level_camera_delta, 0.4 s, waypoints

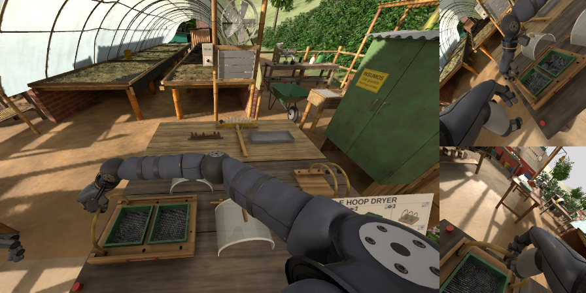R -438 514 281, -10 100 0, -99 -10 -8, 3, tips 15 37 124, 24 56 125, 5 55 125, -10 43 56, -22 42 51. L -466 398 81, 0 100 0, -11 0 -99, 28, tips 15 -25 124, 24 -69 125, 6 -69 125, -10 -40 66, -22 -39 60. Base. Head -28 38. Camera 700, 0 62 78, 100 0 0

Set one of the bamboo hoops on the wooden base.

R500520500500500500497t500511496i499495498m500493497r500500500l501499501 L500500500t500500500i500501500m500500500r500500500l500500500 B500500500
